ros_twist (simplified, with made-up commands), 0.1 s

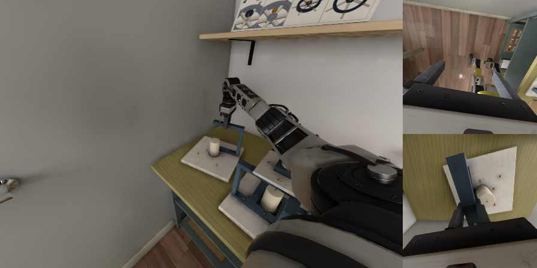R 497 -563 1011, 1 -1 -100, -35 94 -1, 26. L 303 266 1132, 0 0 -100, 0 -100 0, 110. Base. Head -40 33. Camera 105 -54 1361, 64 -54 -54, -65 -76 0

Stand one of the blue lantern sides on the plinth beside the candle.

right_twist: {linear: {x: 0.003, y: -0.001, z: 0.080}, angular: {x: 0.00, y: 0.00, z: 0.00}}
right_gripper: {position: 0.000}
left_twist: {linear: {x: 0.000, y: 0.000, z: 0.000}, angular: {x: 0.00, y: 0.00, z: 0.00}}
left_gripper: {position: 0.110}
cmd_vel: {linear: {x: 0.000, y: 0.000}, angular: {z: 0.00}}
head: {pan: 0.00, tilt: 0.00}
